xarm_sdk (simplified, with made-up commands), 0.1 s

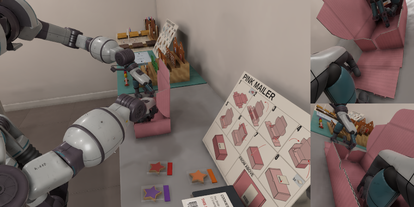R 585 -69 18, 13 32 -94, 55 76 34, 0, tips 30 54 100, 26 60 154, 8 54 93. L 597 198 2, 8 -8 -99, -66 74 -11, 26, tips 24 -25 133, 25 -89 135, 9 -54 93. Base. Camera 518 -1003 571, 10 89 -45, 99 -15 -9
right.set_servo_cartesian([584.8, -69.4, 18.4, 160.0, -4.5, 145.5])
right.set_gripper_position(0)
right.move_thumb(29.8, 54.5, 99.8)
right.move_index(25.8, 59.9, 153.6)
right.move_middle(8.2, 54.1, 93.1)
left.set_servo_cartesian([597.2, 198.2, 2.1, -173.5, 0.0, -138.2])
left.set_gripper_position(185)
left.move_thumb(24.1, -25.4, 133.3)
left.move_index(24.8, -89.2, 134.8)
left.move_middle(9.0, -54.3, 92.6)
base.move(0.0, 0.0, 0.0)

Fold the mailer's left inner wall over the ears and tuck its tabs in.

right.set_servo_cartesian([585.1, -69.2, 0.9, 161.3, -4.5, 145.4])
right.move_thumb(29.2, 54.7, 100.6)
right.move_index(26.3, 56.4, 152.1)
right.move_middle(8.2, 54.1, 93.0)
left.set_servo_cartesian([599.0, 199.0, -7.7, -173.6, -0.1, -138.2])
left.set_gripper_position(183)
left.move_thumb(24.1, -25.5, 132.7)
left.move_index(24.8, -90.7, 134.8)
left.move_middle(7.9, -54.3, 92.6)
base.move(-0.1, 0.1, 0.0)
